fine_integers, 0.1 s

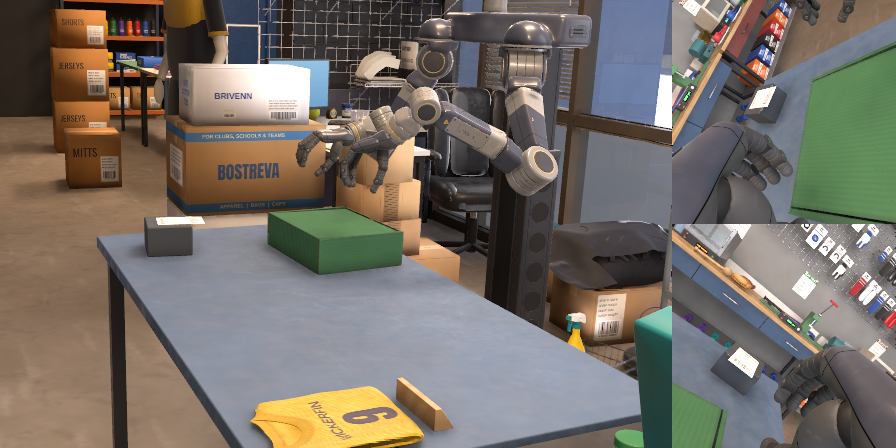R 521 -67 999, 53 -5 -85, 84 -6 53, 34, tips 15 22 124, 21 71 125, 4 71 125, -13 72 122, -27 74 110. L 516 224 1007, 19 -1 -98, -59 80 -12, 40, tips 15 -19 125, 21 -74 126, 4 -75 125, -13 -75 122, -28 -77 109. Base. Camera 1422 1987 1385, -42 -88 -23, -91 42 3
52129,-6664,99892,19566,18214,5105,3361,1489,2246,12418,2097,7098,12516,438,7116,12547,-1276,7159,12198,-2720,7431,10965,51624,22363,100664,-9413,28107,-1030,4042,1506,-1892,12467,2076,-7405,12555,382,-7465,12500,-1266,-7504,12207,-2755,-7732,10887,0,0,0

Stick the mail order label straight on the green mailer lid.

52703,-6462,99583,19590,18250,5023,3354,1507,2234,12470,2093,7072,12520,434,7091,12563,-1279,7213,12202,-2716,7415,10965,52161,22536,100312,-9437,28173,-1031,4040,1516,-1887,12471,2073,-7347,12494,385,-7494,12496,-1268,-7488,12204,-2762,-7714,10888,3716,1328,0
